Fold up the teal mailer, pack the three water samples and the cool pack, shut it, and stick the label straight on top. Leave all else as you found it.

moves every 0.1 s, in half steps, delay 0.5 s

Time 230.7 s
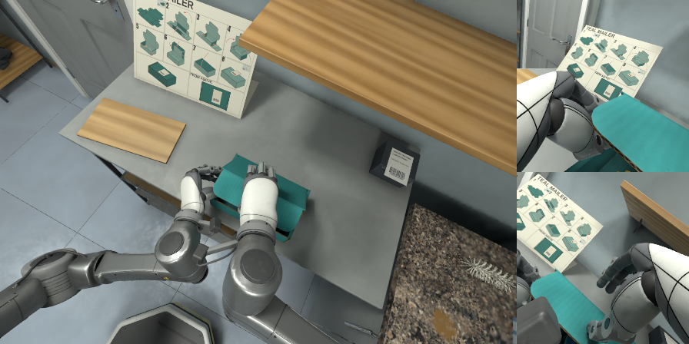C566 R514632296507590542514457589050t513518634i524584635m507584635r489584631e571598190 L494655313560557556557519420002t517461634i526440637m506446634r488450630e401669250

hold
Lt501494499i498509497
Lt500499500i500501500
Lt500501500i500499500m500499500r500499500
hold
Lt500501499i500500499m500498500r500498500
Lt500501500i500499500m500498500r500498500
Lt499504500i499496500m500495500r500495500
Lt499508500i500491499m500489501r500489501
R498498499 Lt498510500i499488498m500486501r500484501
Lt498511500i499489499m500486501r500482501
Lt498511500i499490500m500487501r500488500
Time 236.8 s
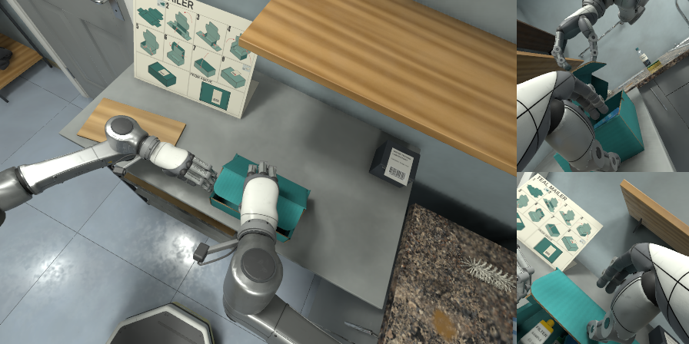C566 R514632296507591542514458589049t513518634i524584635m507584635r489584631e571598190 L479665310560576476429564529059t512487634i525411636m507411635r488411631e368636278

L501496496
hold
hold
L508506494
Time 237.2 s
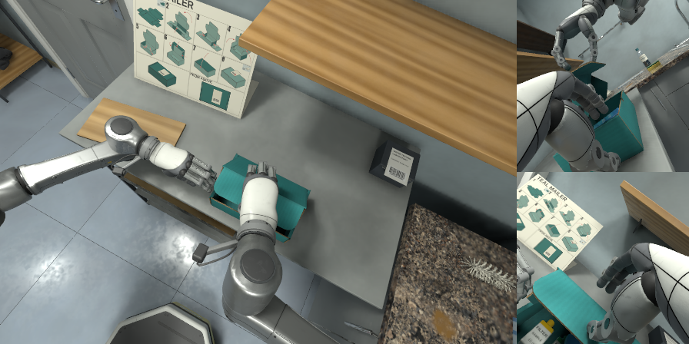C566 R514632296507590542514457589050t513518634i524584635m507584635r489584631e571598190 L479665310560576475429565529059t512487634i525411636m507411635r488411631e368636278

L513514490
L512518492
L508516494
L504514495
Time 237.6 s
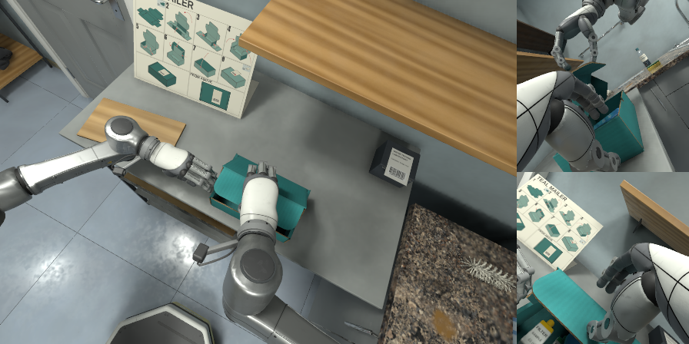C566 R514632296507590542514457589050t513518634i524584635m507584635r489584631e571598190 L480665310560576475429565529059t512487634i525411636m507411635r488411631e368636278

R500502497499500502500 L501512496
R505514497494506501500 L500508497
R510526498492512501500t500499501
R511534499490518502500 Li500502500
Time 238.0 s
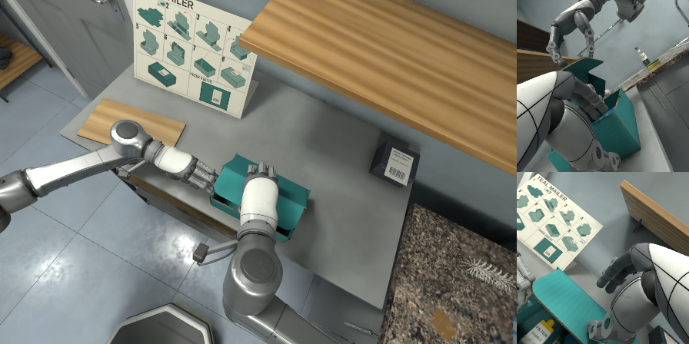C566 R514632296507590542514457589050t513518634i524584635m507584635r489584631e571598190 L482668309560576475429565529059t512487634i525411636m507411635r488411631e370638277

R510536500493522502500 Lm500502500
R509536502497524500500t500498500
R507536501503524497500e481526523 Li500503500
R506536499508520496500 Lm500503500
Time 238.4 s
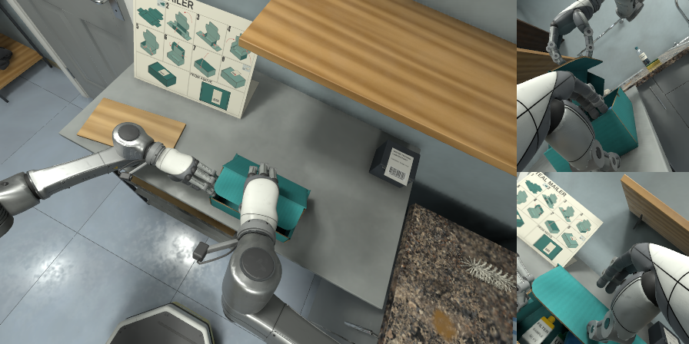C566 R514634296508592539517460590049t513518634i524584635m507584635r489584631e571598190 L482670308560576475430565529061t512487634i525410635m507410635r488411631e371639277

R504540501511516496500 Li500504500
R504540501509510495500i500499500
R504538501507506495500i500498500
R503536500t500501500i500499500r500499500 Li500504500
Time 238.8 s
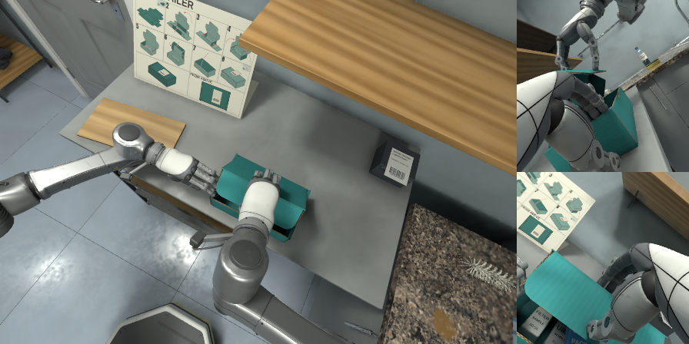C566 R517641296512593534532464588050t513518634i525584635m507584635r489584631e568602194 L482670308560576475430565529061t512487634i525410635m507410635r488411631e371639277

R501534498t500507499i500498500m500499500r500496500 Lm500503500
R499532494t501509499i500497500m500498500r500495500e497516497 Li500505500
R498528493t501510499e496516499
R499530492t501509499r500499500e497516497
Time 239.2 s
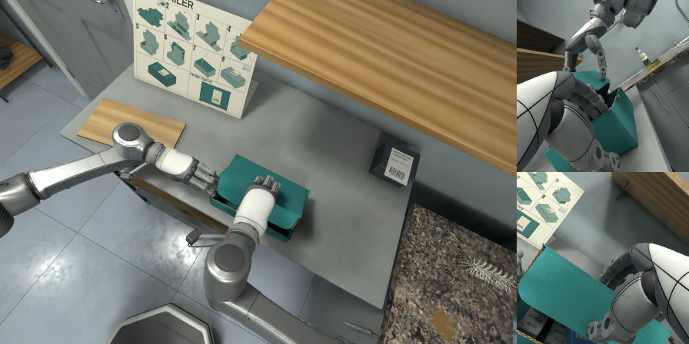C566 R518649296519591538540458581052t513516634i525584635m507584635r489584631e565609197 L482670308560576475430565529061t512487634i525410635m507411635r488411631e371639277

R499528492499500502500t501508499
R501520496t500508499
R501512498t500507500m500498500
Rt500506500i500498500 Li500505500
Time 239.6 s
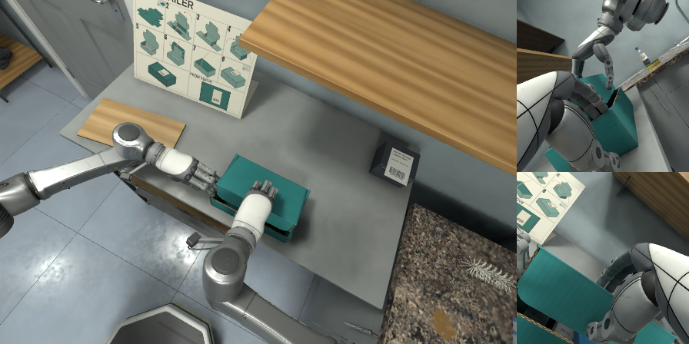C566 R517655296520590539540456580051t513516634i525583635m507584635r489581631e564614196 L482670308561576475430565529060t512487634i525411635m507411635r488411631e371639277

Rt500505500i500499500 Lm499503500
Rm500498500e499494504
Rt500504499e501462514
R502506501t500505499e502428523
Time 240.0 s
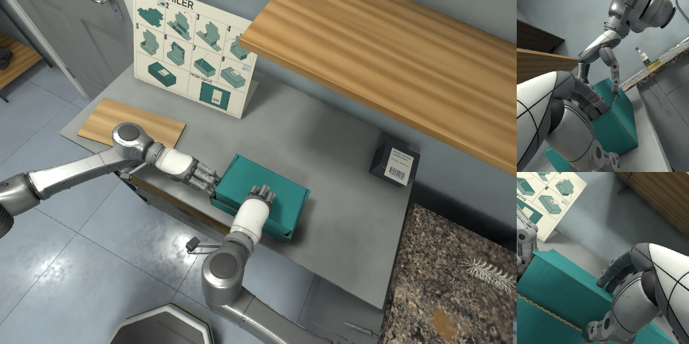C566 R517659294520590540540456580051t513517634i525583635m507585635r489581631e564617196 L482670308561576475430565528060t512487634i525411635m507411635r488411631e371639277

Rt501507499m500497500e498412527
Rt501510499i500497500e491412529 Lm500502499
Rt501509499e484412531
Rt501509499e477412531 Li500505499e511502499
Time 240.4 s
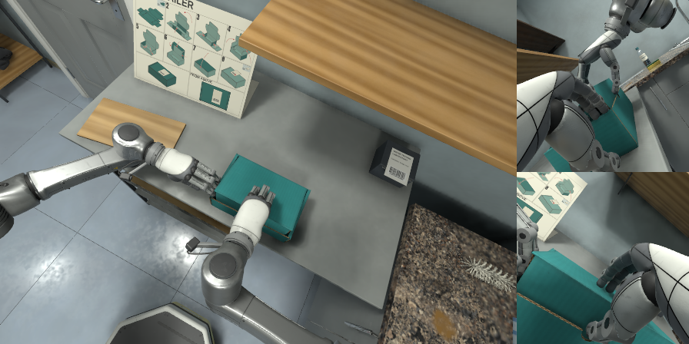C566 R517659294520590540540456580052t513516634i525584635m507586635r489581631e564616196 L482670308561575475430566529060t512487634i525411636m506412636r488411631e371640277

Rt501509499e473412529
Rt501509500e469426528
Ri500498500r500499500 Li500505500
Rm500497500 Lm501502500
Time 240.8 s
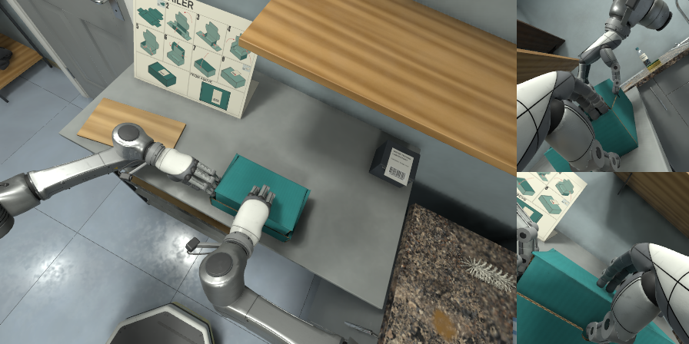C566 R517659294520589540540455580052t513516634i525583635m507585635r489581631e563600201 L482670308561575475430566528059t512487634i525411636m506412635r488411631e371640277

Rt501508499
Rt501506499m500498500
Ri500499500
R503504500492500504500t500503500m500499500 L500500497t500497500i500502500m500501500r500503500
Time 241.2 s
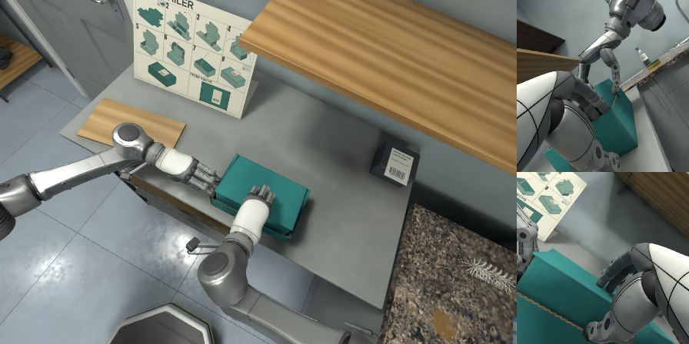C566 R517659294520589540540455580052t513516634i525583635m507585635r489581631e558582207 L482670308561575475430566528060t512487634i525411635m506411635r488411631e371640276

R504502501480498509500t500501500i500499500m500499500e496472499 L493488499t501494500i500501500m500500499r500507500
R503502500471498513500t500501500i500501500m500501500r500501500 L496472502502496501500t502491500i499500500m500500499r500510500
R499502494472500515500t500500501 L508456506502484501500t502489500m500500499r500511500
R496504489476500514500t500499500i500502500m500502500r500502500 L519452505500476500500t502490500i500499500r500511500
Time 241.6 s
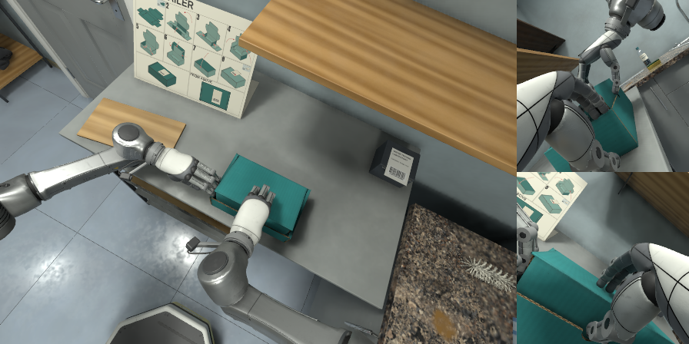C566 R517659294520590540540456580052t513516634i525583635m507585635r489581631e558581207 L482670308561575475430566528060t512487634i525411635m507411635r488411631e371640276

R496512486478500511500t500498500i500502500m500501500r500502500 L522448505501472498500t502490500r500511500
R496518489484500507500t499495499i500504500m500504500r500505500 L525450505500470497500t501491500r500505500
R498516493491500505500t499493499i500509500m500507500r500511500e490496509 L522452508498468499500t500497500i500501500r500498500
R498514496493500502500t499492500i500512500m500511501r500513500e494502508 L518456507497468500500t500496498i500507500m500504500r500488500
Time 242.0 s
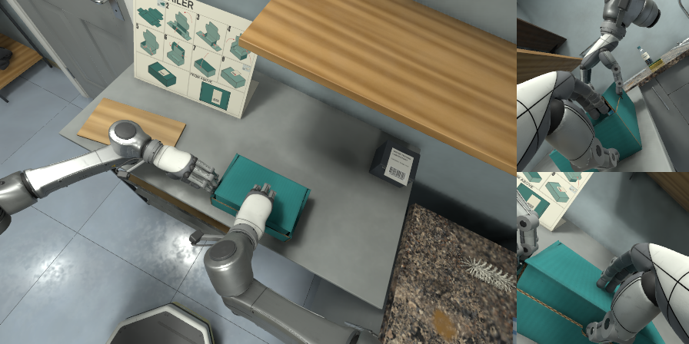C566 R517660294513596526542471586053t513516634i525583635m507586635r489581631e557576207 L482666309561576477429565526052t514480634i525412635m506411635r488419631e369639277

R500510497495500503500i500511500m500510501e495506506 L513460506497468503500t500502500i500501500m500501500r500499500
R501510498i500503500m500508500 L512468505496468505500t500499500i500503500m500504500r500506500
R503504500499500502500i500498500m500506500 L507472504495468506500t500501501i500504500m500506500
R501492498m500505500 L504476501494468508500t500499500i500509500m500509500
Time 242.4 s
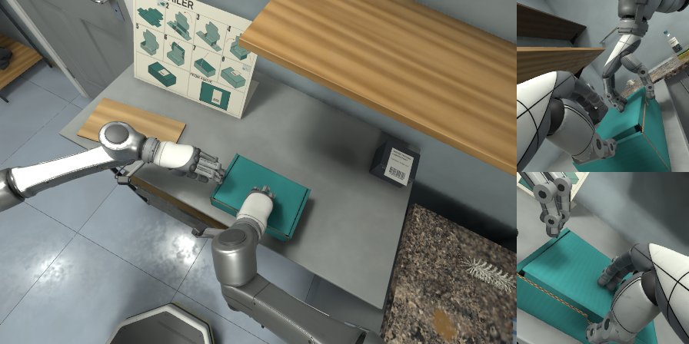C566 R516662292507599514544485588059t512513634i525588635m507590635r489584631e557572207 L486657311564576489425565513042t515469634i525411635m506411635r488431631e364636277

R501466498i500498500 L504480498492470509500t500499500i500510500m500510500r500504500
R510446498500500500500m500498500 L502482494491472511500t500498500i500511500m500510500
R526448493503500497500m500494500 L498484490491472514500i500511500m500511500
R545460490505500497500e519474471 L495486488492472516500t500498500i500505500m500510500
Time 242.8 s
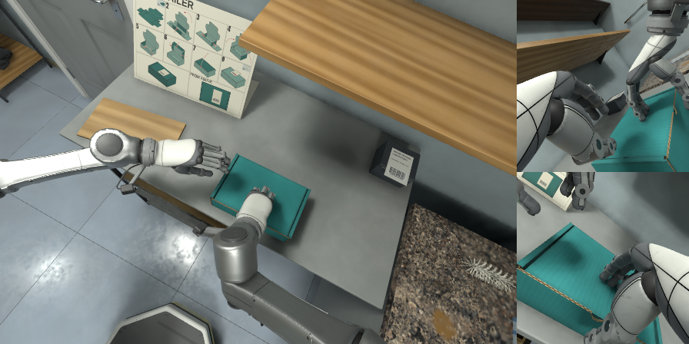C566 R515665292505599510544489589077t511505634i525599635m507599635r489596631e556572207 L490649314563578503423563490037t516468634i525415635m506414635r488429632e359628280

R564472488507500498500m500496500 L492492488490474518500t500498500i500504500m500505500
R581482487508500496500 L490496487489474519500t500495499i500503499m500501499
R594488487509500495500 L490500481489476522500t501483495i499511497m500503498
R600488487512500495500e543512442 L489500475491476524500t500500501i500502500m500501500
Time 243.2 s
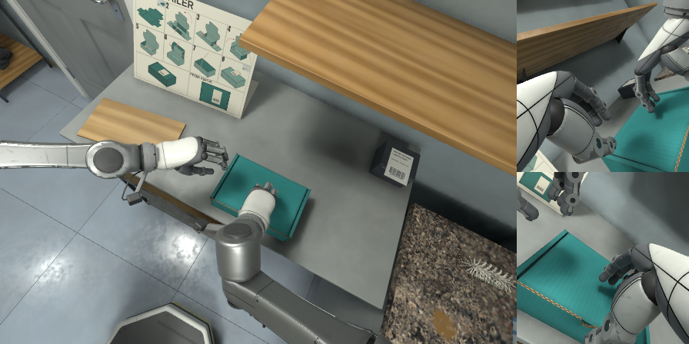C566 R517657292505599510544489589077t511505634i525596635m507601635r489597631e556568206 L490645314555582511423556468023t516466634i525428635m506427635r488434632e359603286

R602490483512500495500e539514444 L485500472490478525500t500497499i500501500m500501500
R602490483512500495500e537516443 L483500468490480525500t498509503i500496502m500498502e556424479
R601490485512502495500 L481500463488482527500t499505501i500498501m500500501e552436478
R600492487512502495500 L478500461489482529500e553438474
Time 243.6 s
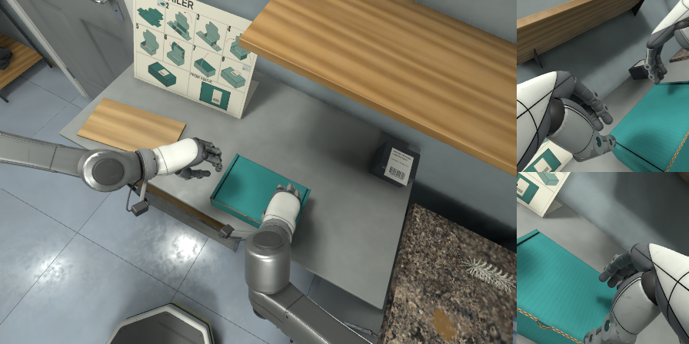C566 R532652290508599515544483588075t511505634i525596635m507596635r489597631e563565197 L487644312543589514426543449012t516463633i525434635m506434635r488434632e368573287

R600492487511500496500 L478498458489484529500e556440471
R600492487512500495500 L483500465491488524500e547454474
R601492485512500495500 L492500478
R600492487512500495500
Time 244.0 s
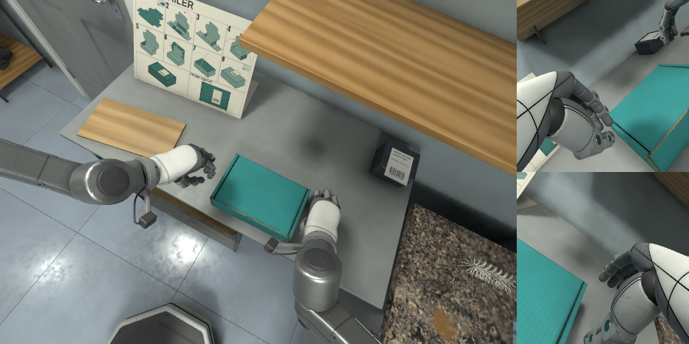C566 R555650287512596524543474586075t511505634i525596635m507596635r489597631e572567183 L483645307525596512430527434010t517461634i525436635m506434635r488434632e379554283

R598490488512500495500
R597490487512502495500e513530469
R598490485512502495500
R578492487509500495500
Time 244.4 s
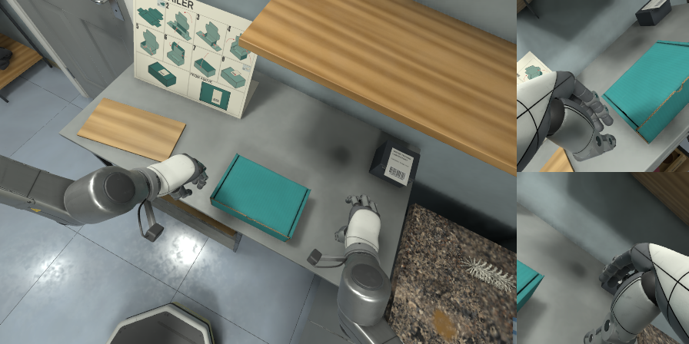C566 R574649285515594530542466584075t511505634i525596635m507596635r489597631e578571171 L478645300508599507434511425013t516464634i525435635m506435635r488434632e387541277

R540498492
R507496498
hold
hold
